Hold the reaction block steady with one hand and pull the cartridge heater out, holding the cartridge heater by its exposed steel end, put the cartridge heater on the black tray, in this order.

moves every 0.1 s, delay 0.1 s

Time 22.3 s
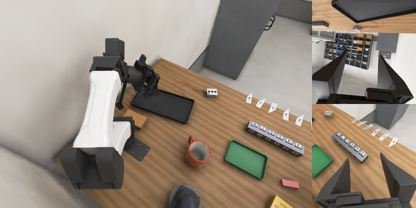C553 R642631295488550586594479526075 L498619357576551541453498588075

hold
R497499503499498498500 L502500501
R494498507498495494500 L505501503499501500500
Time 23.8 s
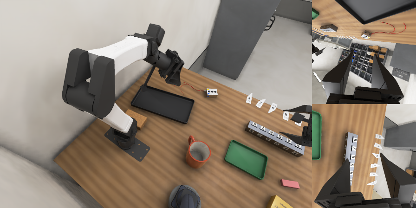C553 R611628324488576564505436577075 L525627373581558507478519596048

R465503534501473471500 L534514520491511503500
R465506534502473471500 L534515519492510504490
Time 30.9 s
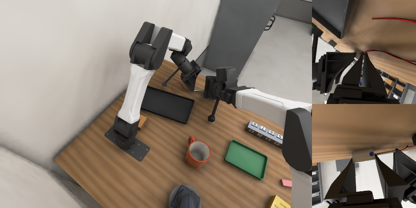C553 R567657379502562578400500503050 L547658386568564465505544589005

hold
hold
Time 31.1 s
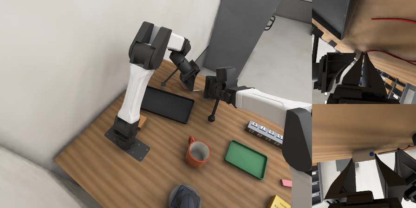C553 R567657379502562578400500503050 L546658386568564465505544589005

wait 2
R510526475485501496500 L499492500502502501500
R507517483490501497510 L499483500505504502500
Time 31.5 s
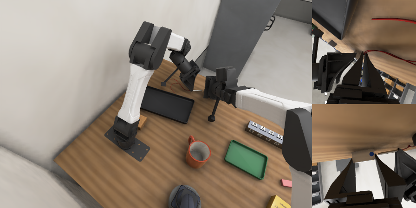C553 R567657379502562579400500503050 L546657386568564465505544590005

R503509491495500499500 L499471501509506503500
R500502498499500500512 L500461500513508503500
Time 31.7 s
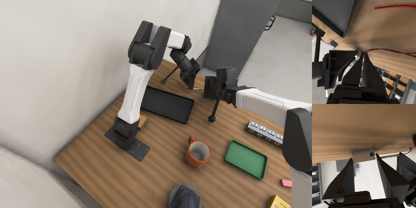C553 R567657379503562578400500503060 L546654386566566465507541591005

R498497502501500500500 L499453500515510503500
R499496501500500500504 L496451499516511504500
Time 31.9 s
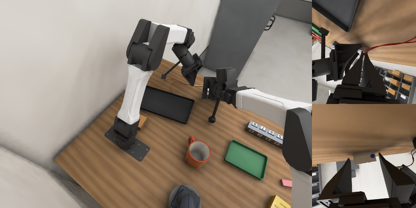C553 R567656379502562579400500503068 L546646386563571468511533594005

R501491497 L490450495516512505500
R500483491 L483453490517512505500
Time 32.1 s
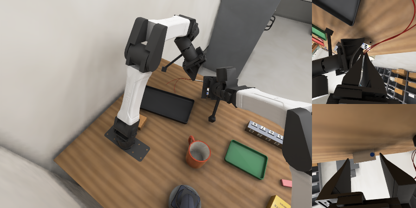C553 R567655379502562579400500503072 L545637386559575471517524596005

R501470483496499501500 L473464482517511504500
R502461474491498502500 L465476476516511504500
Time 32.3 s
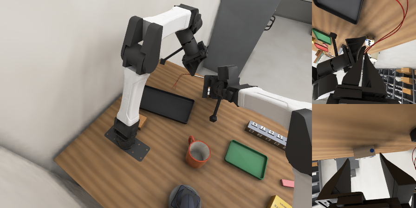C553 R567652377502562578400500503072 L542628384554580475524514596005

R501459466485496503500 L459488471513509502500
R502461462482496504500 L456497470509506501500
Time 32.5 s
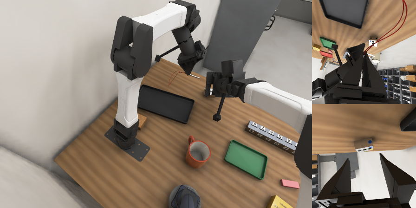C553 R567644372500567574400498501072 L534624379551584480530505595005

R504462459480496504500 L456507467504504498500
R506465459481496504500 L458519468501502497500
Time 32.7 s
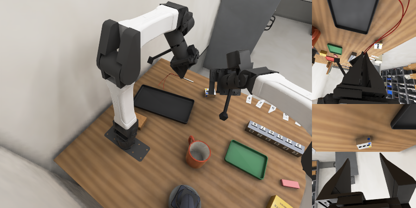C553 R567637365496576565400496499072 L526624373550584482534500594005

R505472465485497503500 L466533472499501496500
R504481473489498502500 L476545479499500496500
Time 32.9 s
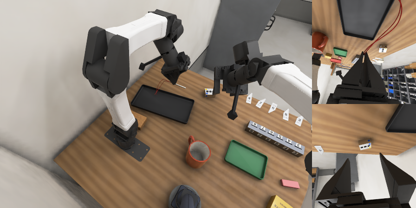C553 R568631358492583555400493497072 L518628367552583481535500594005

R502489484494499501500 L487552486499500495500
L495552491499500496500
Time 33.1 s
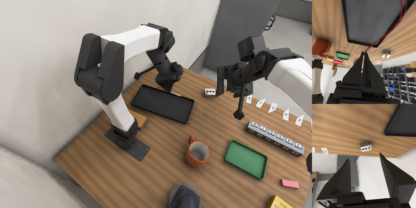C553 R569628353491586550400492496072 L514637363554582480534500594005

L500545494499500496500
L502536496499500497500
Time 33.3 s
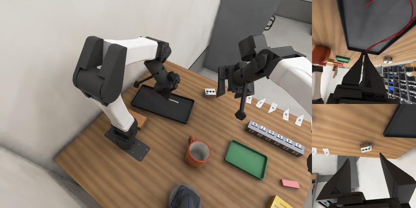C553 R569627353491587549400492496072 L514647362556581480534500594005

L503527497
L503521498499500499500
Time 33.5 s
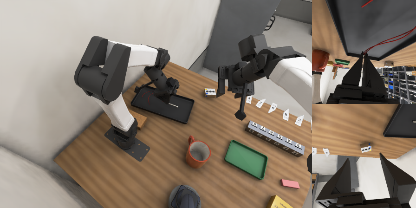C553 R569627353491587549400492496072 L514653361557579479535499594005

L502513499
hold
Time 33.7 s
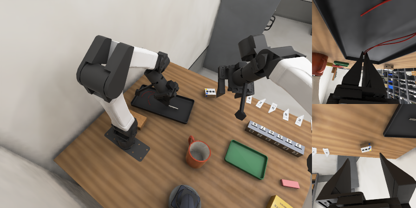C553 R569627353491587549400492496072 L514656361558579479534500594005

hold
hold
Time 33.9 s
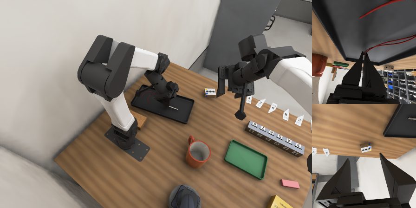C553 R569627353491587549400492496072 L514657361558579479534500594005

L501502499500500499490
L501504500500500499517
L501504500
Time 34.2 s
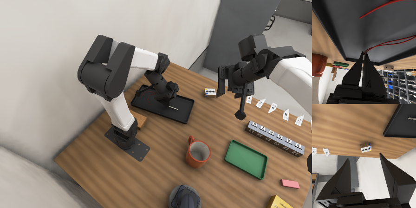C553 R569627353491587549400492496072 L514657361558579479534500594005

hold
hold
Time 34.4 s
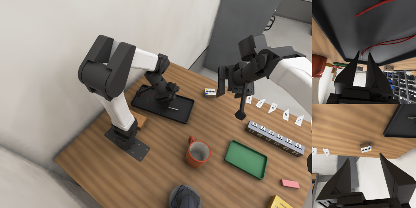C553 R569627353491587549400492496072 L515658361558579479534499594022

L501498500
L500490500
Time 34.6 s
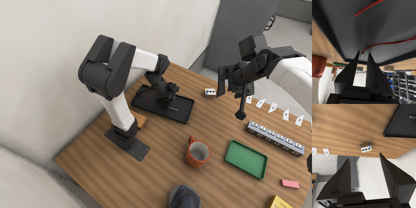C553 R569627353491587549400492496072 L515658361558579479534499594022

L499479501499500500506
L497463501
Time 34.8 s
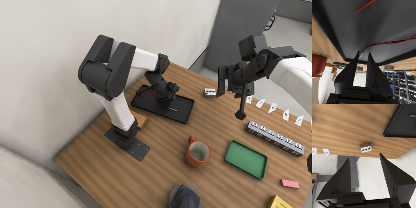C553 R569627353491587549400492496072 L514657361558579479534499594022

L494453502500500499506
L491455502
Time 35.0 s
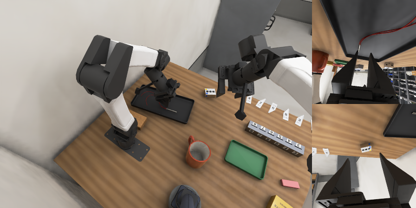C553 R569627353491587549400492496072 L514651362558579479534500594028

L490466502
L494480501
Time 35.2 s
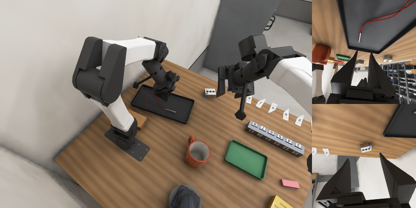C553 R569627353491587549400492496072 L512642362558579479534499594030

hold
hold
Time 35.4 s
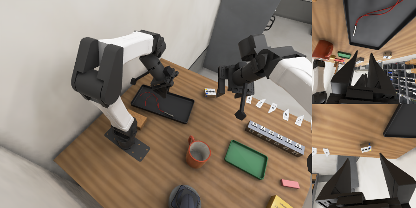C553 R569627353491587549400492496072 L511638363558579479534500594030

L500499501
hold
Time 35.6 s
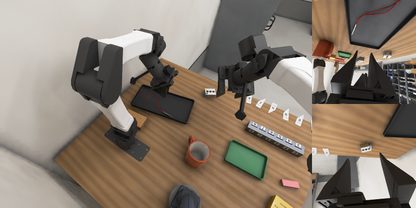C553 R569627353491587549400492496072 L511638362558579479534500594030

hold
hold
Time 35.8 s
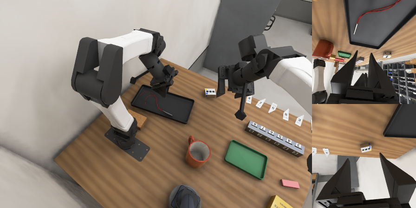C553 R569627353491587549400492496072 L511638363558579479534499594030

hold
hold
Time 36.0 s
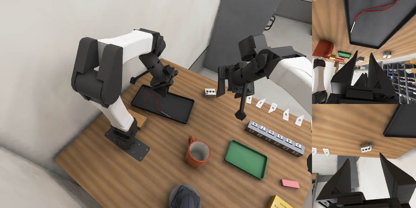C553 R569627353491587549400492496072 L511638363558579479534499594030

hold
hold
